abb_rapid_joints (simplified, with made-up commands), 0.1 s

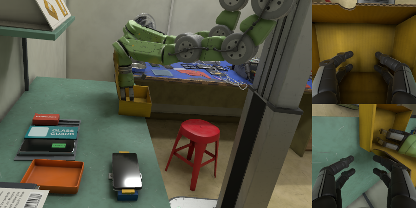R joints 27 6 51 42 86 -134 -63, 544 -275 943, 13 58 -81, -11 82 57, 44, tips 19 -31 146, 18 29 146, -18 31 147, -18 -31 147. L joints -33 22 43 20 44 -114 -17, 483 -97 861, -17 -2 -98, -6 100 -1, 51, tips 19 33 146, 18 -33 147, -18 -37 147, -18 34 146. Torso joints 779. Base. Camera 452 1033 1336, -8 -92 -38, -99 3 13
T_ROB_R: MoveAbsJ [26.9,6.0,50.6,42.2,85.8,-133.6,-63.4], v10, fine, tool0;
T_ROB_R: g_MoveTo 43.9;
T_ROB_R: Set_thumb [18.8,-30.9,146.4];
T_ROB_R: Set_index [18.4,29.0,146.4];
T_ROB_R: Set_middle [-18.4,30.7,146.7];
T_ROB_R: Set_ring [-18.4,-31.0,146.9];
T_ROB_L: MoveAbsJ [-32.8,21.8,43.2,20.0,43.8,-113.5,-16.5], v10, fine, tool0;
T_ROB_L: g_MoveTo 50.9;
T_ROB_L: Set_thumb [18.6,33.5,146.3];
T_ROB_L: Set_index [18.4,-33.4,146.6];
T_ROB_L: Set_middle [-18.4,-36.7,146.9];
T_ROB_L: Set_ring [-18.4,33.9,146.3];
Set_torso [778.8];
Set_base [0.0,0.0,0.0];

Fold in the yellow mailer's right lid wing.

T_ROB_R: MoveAbsJ [26.6,-5.0,58.0,47.5,88.2,-136.5,-60.2], v500, fine, tool0;
T_ROB_R: g_MoveTo 46.0;
T_ROB_R: Set_thumb [18.8,-31.0,146.4];
T_ROB_R: Set_index [18.4,30.2,146.4];
T_ROB_R: Set_middle [-18.4,30.8,146.6];
T_ROB_R: Set_ring [-18.4,-30.9,146.9];
T_ROB_L: MoveAbsJ [-32.1,24.3,39.4,18.3,44.2,-112.5,-17.9], v200, fine, tool0;
T_ROB_L: g_MoveTo 51.0;
T_ROB_L: Set_thumb [18.6,33.7,146.2];
T_ROB_L: Set_index [18.4,-33.7,146.6];
T_ROB_L: Set_middle [-18.4,-37.7,147.9];
T_ROB_L: Set_ring [-18.4,56.3,148.1];
Set_torso [777.8];
Set_base [-0.1,0.1,0.0];
